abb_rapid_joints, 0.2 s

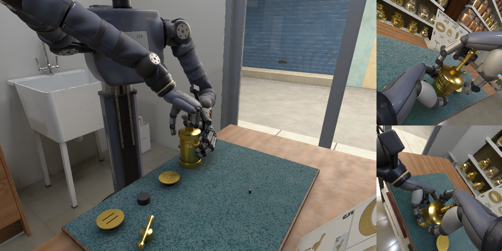R joints 114 25 -131 115 58 -28 63, 484 -18 921, 1 0 -100, 67 74 1, 73, tips 15 3 125, 24 90 125, 6 91 125, -10 40 66, -21 39 60. L joints 8 26 -39 114 14 -32 87, 486 -13 864, 18 -90 -41, -98 -20 0, 51, tips 16 -14 124, 24 -80 125, 7 -80 126, -11 -43 56, -22 -42 51. Torso joints 678. Camera 1012 -408 1214, -74 55 -39, 60 80 -1
T_ROB_R: MoveAbsJ [114.0,25.3,-130.7,114.9,58.0,-28.0,63.2], vmax, fine, tool0;
T_ROB_R: g_MoveTo 73.1;
T_ROB_R: Set_thumb [15.5,2.5,124.7];
T_ROB_R: Set_index [24.0,90.5,125.3];
T_ROB_R: Set_middle [6.5,90.8,125.4];
T_ROB_R: Set_ring [-10.1,40.3,65.9];
T_ROB_R: Set_little [-21.2,39.5,59.8];
T_ROB_L: MoveAbsJ [7.9,26.5,-39.2,114.5,14.0,-31.6,87.2], vmax, fine, tool0;
T_ROB_L: g_MoveTo 51.0;
T_ROB_L: Set_thumb [15.7,-13.7,124.3];
T_ROB_L: Set_index [23.7,-79.6,125.2];
T_ROB_L: Set_middle [6.7,-79.9,126.0];
T_ROB_L: Set_ring [-10.6,-43.0,56.1];
T_ROB_L: Set_little [-22.0,-41.6,50.7];
Set_torso [678.4];

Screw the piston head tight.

T_ROB_R: MoveAbsJ [121.1,19.3,-141.5,111.1,75.3,-9.7,42.0], vmax, fine, tool0;
T_ROB_R: g_MoveTo 73.5;
T_ROB_R: Set_thumb [15.5,2.6,124.7];
T_ROB_R: Set_index [24.0,90.7,125.3];
T_ROB_R: Set_middle [6.5,91.0,125.4];
T_ROB_R: Set_ring [-10.5,40.4,66.0];
T_ROB_R: Set_little [-20.9,39.5,59.8];
T_ROB_L: g_MoveTo 35.9;
T_ROB_L: Set_thumb [18.5,-40.7,118.5];
T_ROB_L: Set_index [23.2,-64.6,123.6];
T_ROB_L: Set_middle [6.3,-68.8,123.8];
T_ROB_L: Set_ring [-10.8,-43.3,56.0];
T_ROB_L: Set_little [-21.6,-41.6,50.7];
